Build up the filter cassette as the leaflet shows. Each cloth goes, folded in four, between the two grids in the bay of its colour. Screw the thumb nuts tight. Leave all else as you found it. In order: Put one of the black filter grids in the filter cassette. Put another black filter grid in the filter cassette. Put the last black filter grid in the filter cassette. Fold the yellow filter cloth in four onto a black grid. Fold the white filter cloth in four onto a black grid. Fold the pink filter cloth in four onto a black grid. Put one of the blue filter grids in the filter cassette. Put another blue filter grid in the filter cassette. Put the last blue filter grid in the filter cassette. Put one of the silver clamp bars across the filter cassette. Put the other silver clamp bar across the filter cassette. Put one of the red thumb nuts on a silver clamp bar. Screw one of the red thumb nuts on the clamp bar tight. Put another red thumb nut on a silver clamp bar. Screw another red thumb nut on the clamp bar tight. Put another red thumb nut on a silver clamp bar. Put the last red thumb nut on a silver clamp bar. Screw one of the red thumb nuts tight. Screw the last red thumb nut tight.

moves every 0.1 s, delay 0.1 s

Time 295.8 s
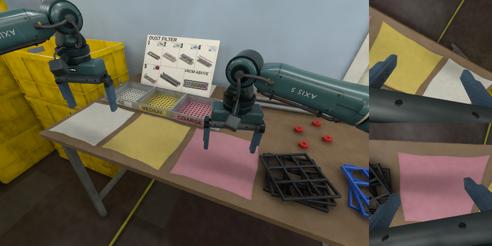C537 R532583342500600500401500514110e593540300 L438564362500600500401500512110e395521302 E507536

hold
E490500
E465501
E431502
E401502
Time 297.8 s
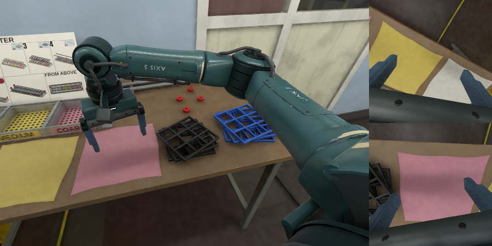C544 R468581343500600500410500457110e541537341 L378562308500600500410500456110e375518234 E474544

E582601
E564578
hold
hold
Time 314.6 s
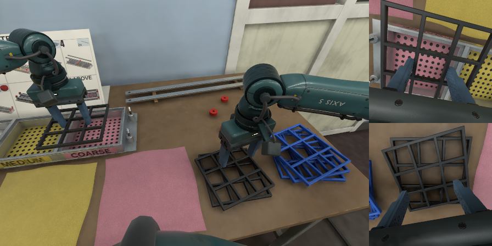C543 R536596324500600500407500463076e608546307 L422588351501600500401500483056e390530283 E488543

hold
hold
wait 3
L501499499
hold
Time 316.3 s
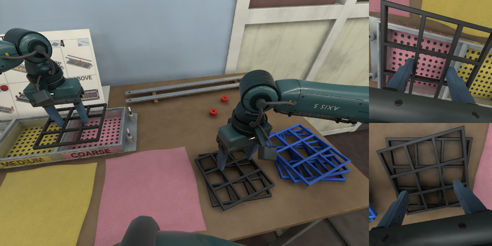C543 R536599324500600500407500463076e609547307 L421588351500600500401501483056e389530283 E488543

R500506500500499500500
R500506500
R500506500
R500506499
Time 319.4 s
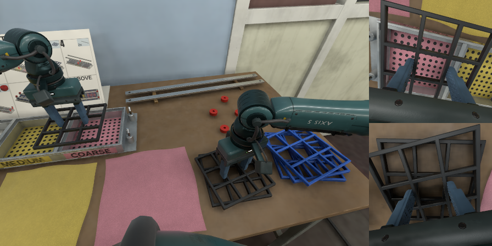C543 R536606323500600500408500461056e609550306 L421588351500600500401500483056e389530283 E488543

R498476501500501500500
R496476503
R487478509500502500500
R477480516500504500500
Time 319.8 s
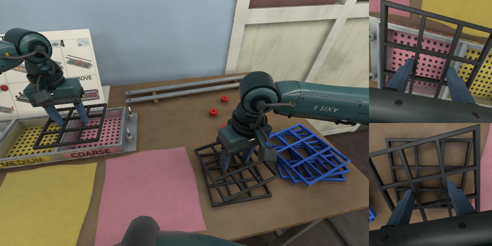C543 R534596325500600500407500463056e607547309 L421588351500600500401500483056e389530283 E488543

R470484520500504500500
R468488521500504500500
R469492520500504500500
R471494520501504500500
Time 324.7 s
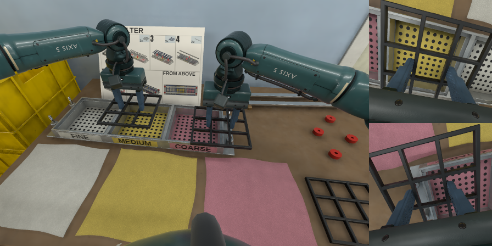C543 R529589350500600500401500513056e586543305 L459589370501600500401501513056e407530314 E506543

B506537499
B506536499
B505534500
B505531500
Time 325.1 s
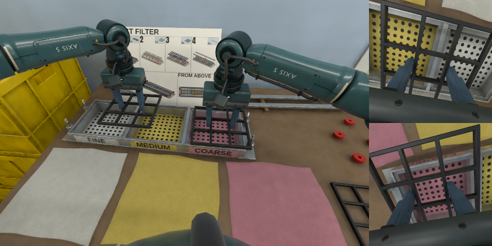C543 R529589350500600500401500513056e586543305 L459589370501600500401501513056e407530314 E506543

B504528500
B504526500
B503523500
B503519500
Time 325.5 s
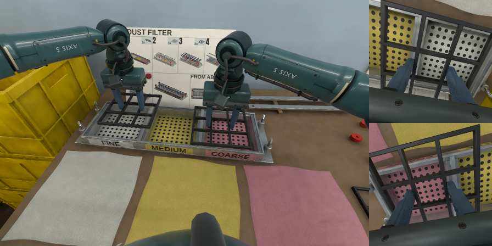C543 R529589350500600500401500513056e587543305 L459589370501600500401501513056e408530314 E506543

B502515500
B502511500
B501507500
B501504500
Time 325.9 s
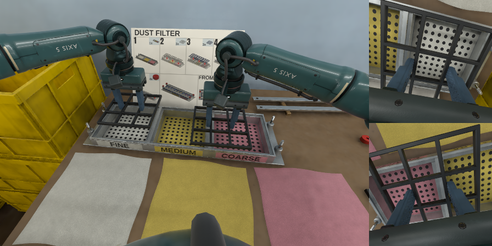C543 R529589350501600500401501513056e588543305 L459589370501600500401501513056e409530314 E506543

hold
hold
hold
R497500502 L499500501
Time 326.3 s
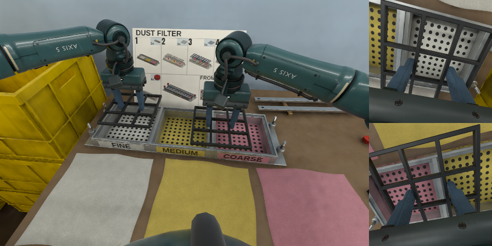C543 R529589350500600500401500513056e588543305 L459589370501600500401500513056e409530314 E506543

R492500505 L497502501
R484500509 L494504503
R478500513 L491506504
R473502516 L490508504
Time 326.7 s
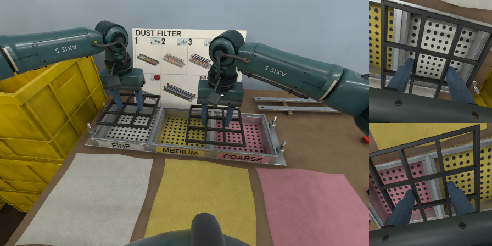C543 R523589353500600500401501513056e581542307 L457590371501600500401501513056e408531314 E506543

R471503517 L490510504
R472504516 L493511504
R474505515 L495512503500500501500
R477509513 L498513501
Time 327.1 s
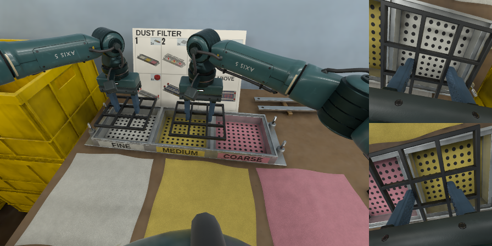C543 R511591360500600500401501513056e566542310 L454595372500600500401500513056e408533313 E506543

R479513511 L500513500
R483518509 L501512500
R487520507 L500511500
R491517504 L500508500
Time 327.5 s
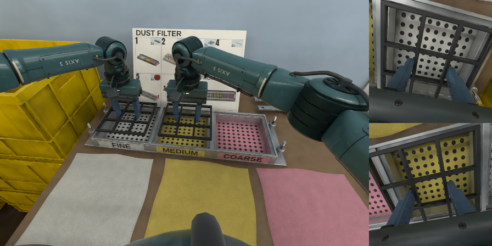C543 R504598364500600500401501513056e556544310 L454600372500600500401500513056e408535314 E506543

R495511502 L500504500
R498505501 L500502500
hold
R500500500500501500500 L500500500
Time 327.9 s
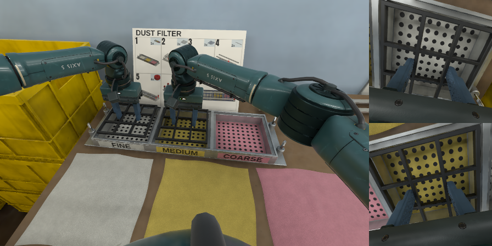C543 R503601365500600500401500513056e554546310 L454602372500600500401500513056e408536314 E506543

hold
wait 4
L500499501
hold
hold
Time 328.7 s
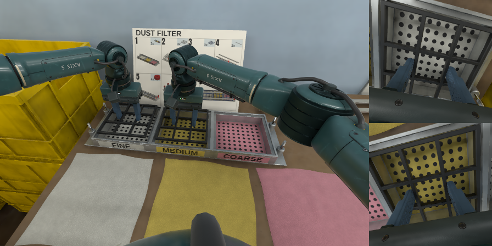C543 R503601365500600500401500514056e554546310 L454602372500600500401500513056e408536314 E506543

hold
R500500500 L500501500
R500501500
R500503500 L500503499
R500505500 L500505499
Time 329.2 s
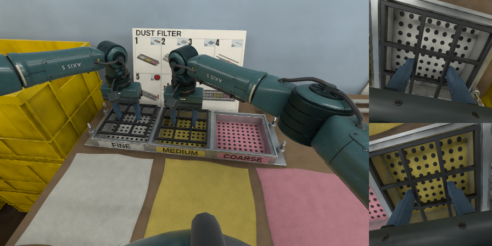C543 R503601365500600500401500514056e554546310 L454602372500600500401500513056e408536314 E506543

R500505500 L499506500
R500505500 L499506500
R500506500 L500505500
R500506500 L500505499
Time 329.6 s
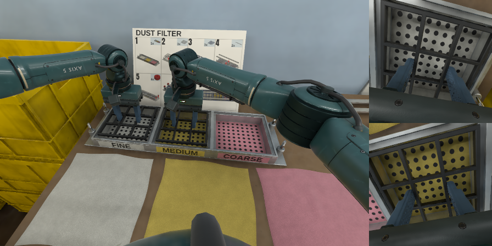C543 R503603365500600500401500514056e554547310 L454604372500600500401500513056e408537314 E506543

R499506500 L500505500
R499505500 L500506500
R500505500 L500506500
R501505500 L500506500
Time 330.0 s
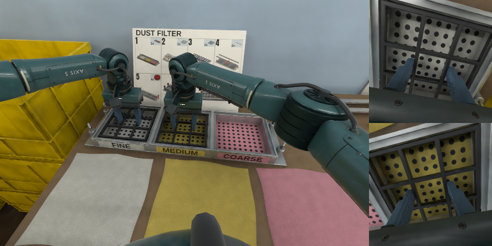C543 R503606365500600500401500514056e553548310 L453607372499600500401499513056e408538314 E506543

R500505500 L500506500
R500506500 L500506500
R500506500 L500505500
R500506500 L500505500
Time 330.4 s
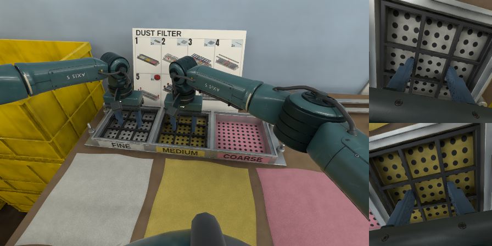C543 R503609365500600500401500514056e553550310 L453610372499600500401499513056e409540314 E506543

R500505500 L500505500
R500505500 L500506500
R500504500 L500505500
R500503500 L500503500
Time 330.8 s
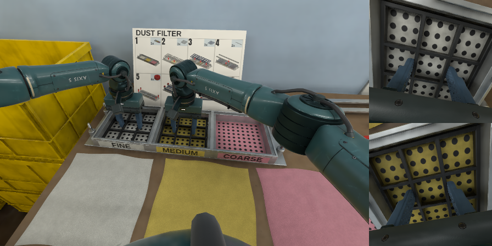C543 R503611365500600500401500514056e552551310 L454612372499600500401499513056e409541314 E506543

R500502500 L500501500
hold
hold
R500500500 L500500500
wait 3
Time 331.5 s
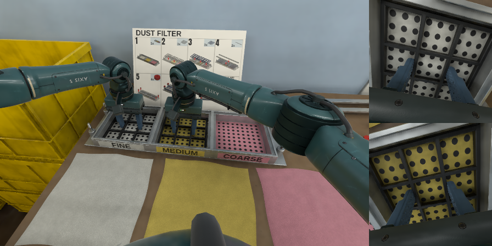C543 R503611365500600500401500514056e552551310 L454612372499600500401499513056e409541314 E506543

hold
hold
R500500500500500500517 L500500500500500500517
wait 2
L500500501501500499500
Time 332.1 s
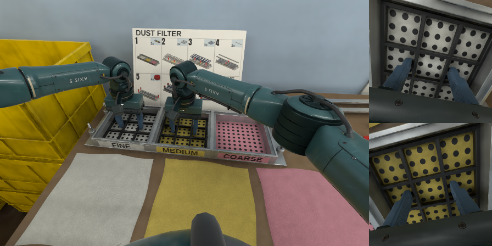C543 R503611365500600500401500514073e553551310 L454612372499600500401499513072e409541314 E506543

hold
L500500500500500500500
hold
hold
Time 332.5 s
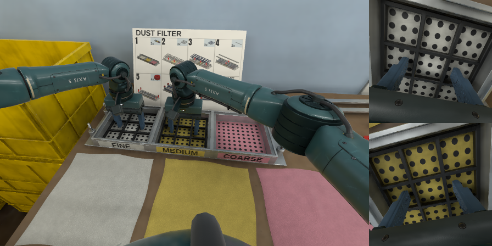C543 R503611365500600500401500514073e553551310 L453612372500600501401500513073e409541314 E506543

hold
R500496500 L500497500
R500491500 L500494500
R500482500 L500487500
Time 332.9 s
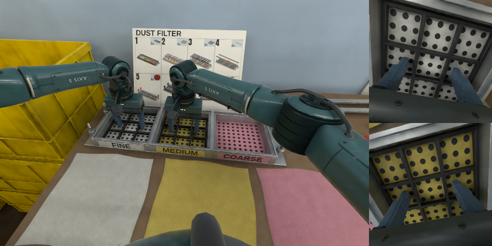C543 R503609365500600500401500514073e553550310 L454611372500600500401499513073e409540314 E506543

R500475500 L500481500
R500469500 L500475500
R501468500 L500473499
R503475499500503499500 L500475499500498500500
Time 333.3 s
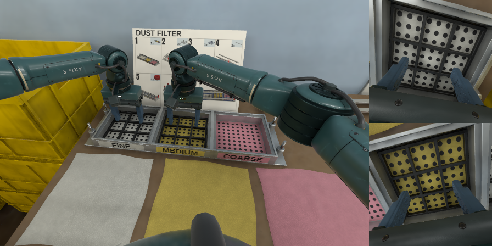C543 R503599365500600500401500514073e554546310 L454603372500600500401500513073e408537314 E506543

R505485498500506500500 L500479499500496500495
R509490495500508500500 L500483497500493500500
R516492492500509500500 L501484494500490500496
R523493488500509500500 L503485489500489500500
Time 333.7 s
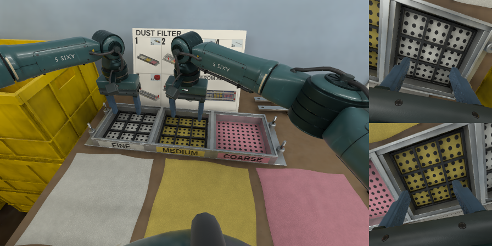C543 R506592364500600501403500523073e557542311 L454594371500600501400500506066e407534313 E506543

R529493486500509500500 L504486486500489500497
R533494483499509500500 L505488483499489500500
R536494481499509500500 L505488481499488500496
R540495480499510500500 L506488479500489500500
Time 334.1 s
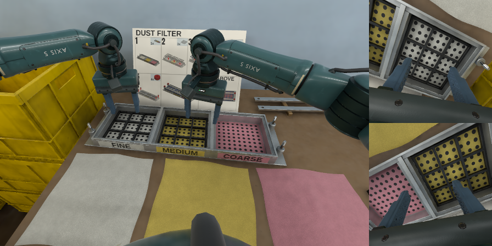C543 R520589356500600501407500537073e577542308 L456588364500600500401500487059e403530311 E506543

R543496479500510500500 L507489478500489500497
R544497477500509500500 L507491478500489500500
R545497477499509500500 L507492477500489500497
R546497477499509500500 L507494477500488500500e492493493
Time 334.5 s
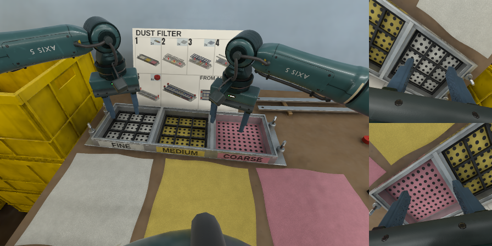C543 R538588346500600501413500549073e597542301 L459584355500600501404500471053e400528308 E506543

R545497477499509500500 L507495477499488499497
R543498478499509500500 L508496478499489499500
R541499479499510500500 L507497481500489500500
R539500480500510499500 L507499482500489500500
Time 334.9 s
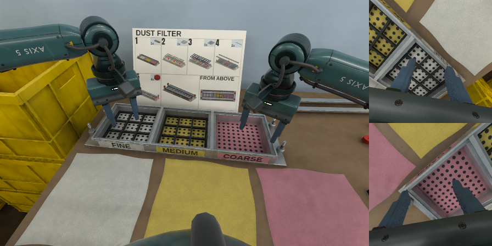C543 R556587337500600500421500561073e613542289 L462582346501600501411501455050e397526306 E506543

R537500481500510499500 L507500483500489500500
R535500482499511500500 L507500484500489500500
R534500482499512500500 L507500484499488500496
R534501482500512500500 L507500484499488500500
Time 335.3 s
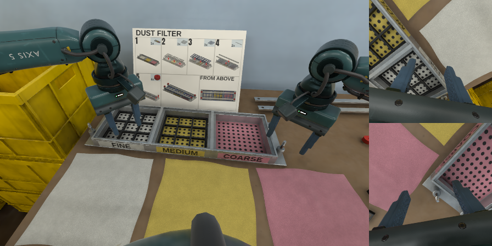C543 R571587329500600500431500573073e623542276 L465582339501600501419501441048e397526305 E506543

R534502482500512500500 L507500484500489500500
R534502482500512500500 L508500484500489500500
R534502482499512500500 L508500484500489500500
R534502483499512499500 L508500484500489500500
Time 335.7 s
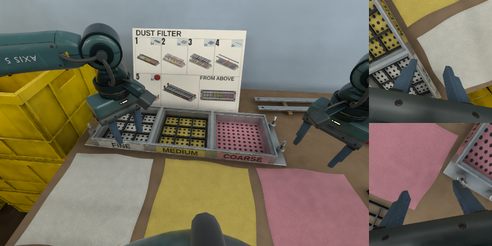C543 R584588322500600501443500583073e629542265 L468582333500600501429501430046e397525306 E506543

R534503482500512499500 L508500484500489500497
R534504482500512500500 L508500485499489500500
R534504482500512500500 L509500485499489500500e504494502
R534505482500512500500 L509500485500489500500
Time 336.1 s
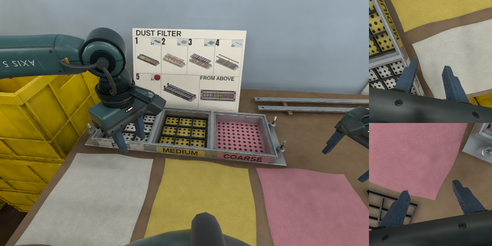C543 R600589313500600500461500592073e635541247 L472582325500600500443500418043e399524306 E506543

R534505481500512500500 L508500485500488500497
R534505482500512500500 L508500485500488500500
R534506482500512499500 L509500485500489500500
R534507482500512499500 L510500485500489500500
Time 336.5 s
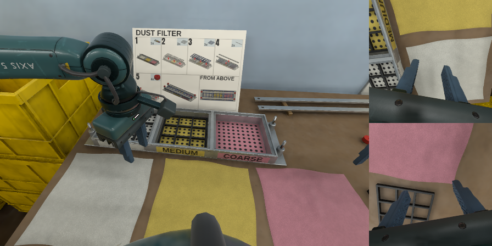C543 R612591306500600501476499597073e636539237 L475582320500600501456501410040e400522307 E506543

R534507481499512500503 L510500485500489500500
R534507481500512500500 L509500486500489499500
R534508481500511500500 L509500486500489499497
R533508482500511500500 L509500486500489500500
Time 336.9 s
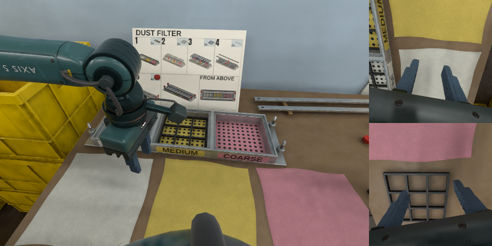C543 R628594297500600500495500600076e635536223 L479582313501600501473501404037e404521309 E506543

R531508483500511500500 L510501486500489500500
R527508485500510499500 L508501489499491500500
R522506488500508499500 L506500491499493500500
R515504492500505500500 L504500494500495500500
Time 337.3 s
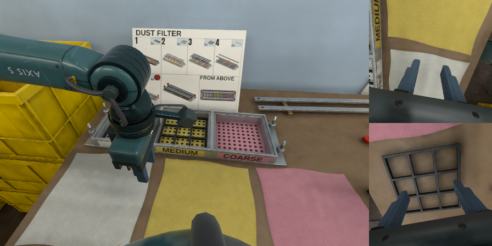C543 R639598291501600500509500600076e634534216 L483582308500600500487500401037e408519311 E506543

R510502495500503500500 L503500496500497500500
hold
hold
R500500500
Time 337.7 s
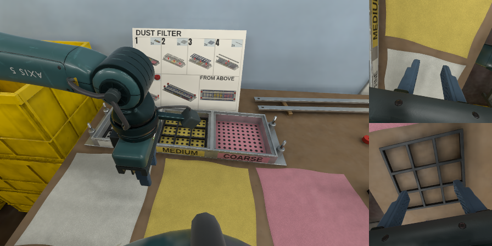C543 R642598289501600500512500599076e634534215 L483582307500600500489500401037e409519312 E506543

hold
R500501500
R500502500
R500504500500501500500
R500505500
R500506500
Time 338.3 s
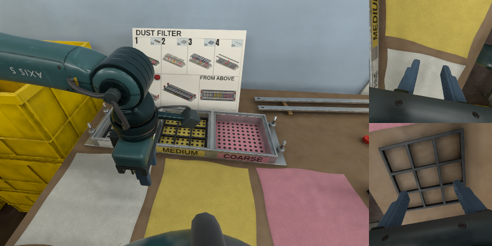C543 R642599289501600500513500599076e634534216 L483582307500600500489500401037e409519312 E506543

R499506499
R499506499
R500506499
R500506500
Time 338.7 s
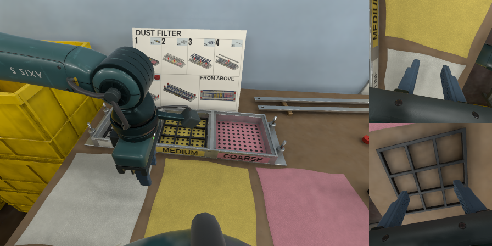C543 R642602289501600500513500599076e634534216 L483582307500600500489500401037e409519312 E506543

R499506500
R499506500
R500506500
R500506500500501500500
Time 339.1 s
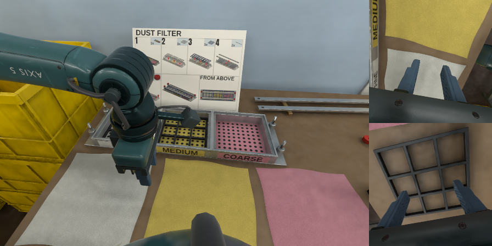C543 R642604289501600500513500599076e634534216 L483582307500600500489500401037e409519312 E506543

R499506499e501504501
R499506499
R500505500
R500506500
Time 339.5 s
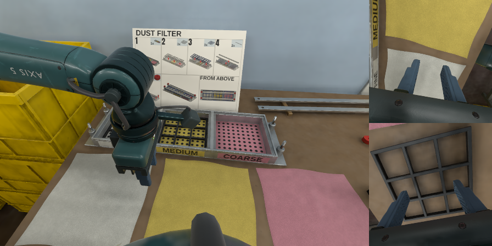C543 R641607289501600500514500599076e634535216 L483582307500600500489500401037e409519312 E506543

R500506500
R500506500
R500506499500501501500
R499506499
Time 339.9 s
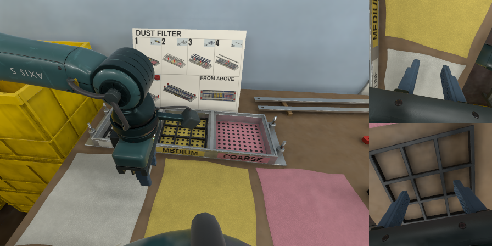C543 R641610289500600500514500599076e634535217 L483582307500600500489500401037e409519312 E506543

R499506499
R499505500
R500505500
R500504500
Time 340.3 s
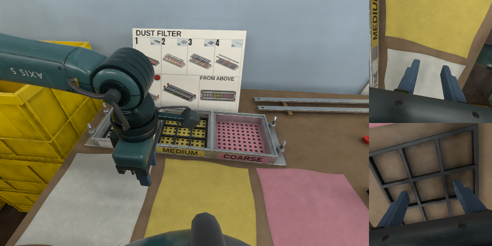C543 R641612288500600500514500599076e634535217 L483582307500600500489500401037e409519312 E506543

R500503500
hold
hold
hold
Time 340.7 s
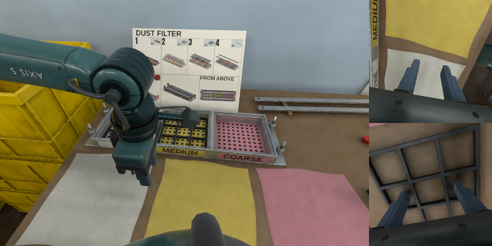C543 R641613288500600500514500599076e635535218 L483582307500600500489500401037e409519312 E506543

R500500500500500500470
hold
hold
hold
hold
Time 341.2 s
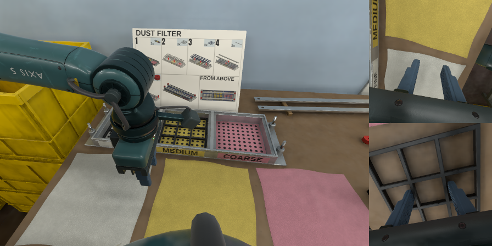C543 R641613288500600500514500599057e635535218 L483582307500600500489500401037e409519312 E506543

hold
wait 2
R500496500
R500492500
R500484500
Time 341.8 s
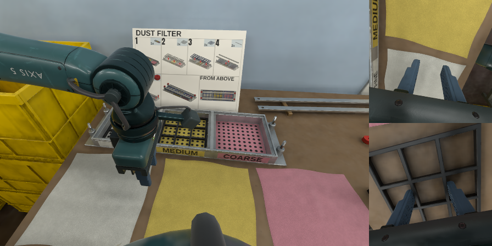C543 R641612288500600500514500599056e634535217 L483582307500600500489500401037e409519312 E506543

R500478500
R500475500
R499476501
R495479504
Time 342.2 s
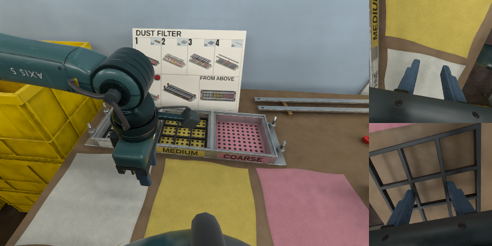C543 R641602288500600500514500599056e634534215 L483582307500600500489500401037e409519312 E506543

R490483508
R484486514
R479487518
R474488521
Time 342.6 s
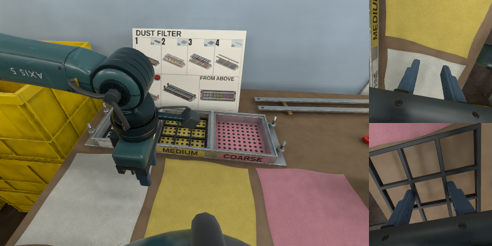C543 R635595294500600500514500599056e635535219 L483582307500600500489500401037e409519312 E506543

R470489524
R467490526
R465491528
R464493529
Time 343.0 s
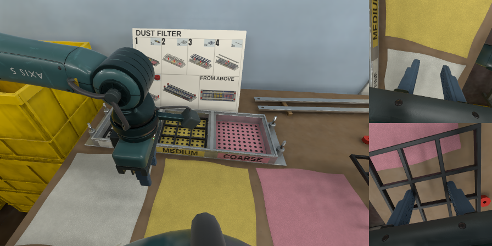C543 R622591304500600500514500599056e636538231 L483582307500600500489500401037e409519312 E506543

R464494529
R465496527
R466497526e495504536
R468498525e493501535
